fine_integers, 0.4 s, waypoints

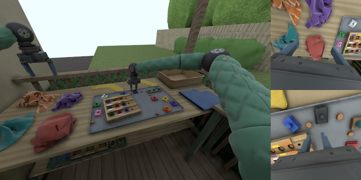R 853 -112 870, 0 0 -100, 20 -98 0, 34. L 739 451 1107, 0 0 -100, 0 -100 0, 110. Camera 146 -12 1315, 84 -14 -53, -16 -99 0
85294,-11232,87034,-31226,-3088,-19,3442,73900,45090,110714,31413,-1,-26,11000

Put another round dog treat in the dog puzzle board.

90602,-20354,85894,-31277,-2490,-51,3442,73923,45084,110711,31421,-3,-13,11000
